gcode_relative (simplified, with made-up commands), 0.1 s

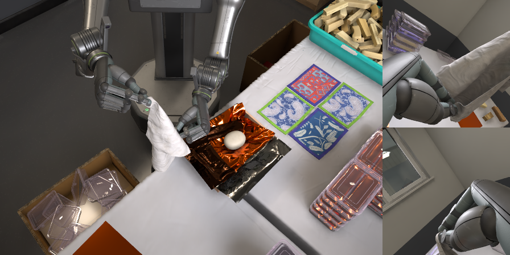R 859 -30 1224, 39 89 -23, 91 -33 25, 0, tips 13 48 149, 20 60 149, 7 54 74, -12 51 67, -26 50 60. L 808 33 967, 57 -77 -29, -81 -59 -1, 0, tips 20 -45 150, 21 -59 149, 7 -53 75, -12 -51 67, -26 -50 61. Camera 1337 61 1842, -55 2 -84, 1 100 2

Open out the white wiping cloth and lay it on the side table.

T1 G91 G1 X1.4 Y-19.2 Z-5.6 A-0.5 B0.3 C-1.0 S0.0
T2 G91 G1 X8.2 Y4.3 Z5.4 A2.7 B0.9 C0.8 S0.0
